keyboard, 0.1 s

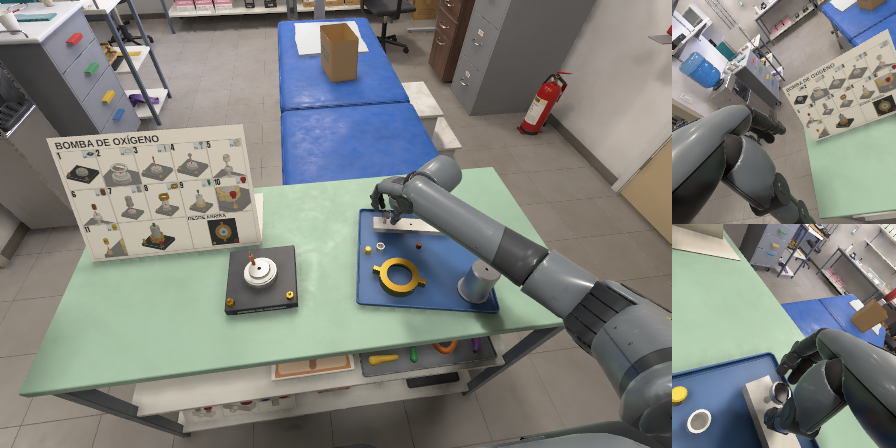R 132 619 551, 0 100 0, -54 0 84, 41, tips 17 18 124, 26 76 124, 6 75 124, -13 40 66. L -460 223 171, 0 100 -1, 43 -1 -90, 96, tips 17 13 122, 29 -106 123, 6 -107 125, -18 -107 121. Base. Head -8 50. Camera 678, 0 77 64, 100 0 0

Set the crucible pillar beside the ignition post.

R> x9 thumb 0 2 0 index 0 -2 0 middle 0 -2 0
